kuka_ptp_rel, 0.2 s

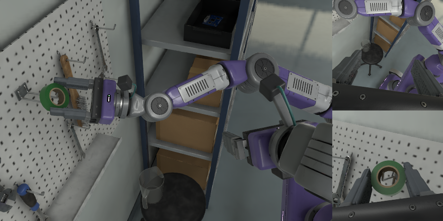R joints -14 67 40 54 -5 -31 102, 727 187 1473, 86 43 29, 28 -85 46, 59. L joints -31 -22 -25 95 14 84 124, 306 203 1515, 30 -69 -65, -87 -48 10, 94. Torso joints 402. Camera 350 581 1912, 22 -68 -70, -95 -31 0

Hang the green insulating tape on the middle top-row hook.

R: PTP_REL {A1 -0.08, A2 1.65, A3 0.27, A4 -2.29, A5 -1.85, A6 0.93, A7 0.98}
R: GRIP(48.9)
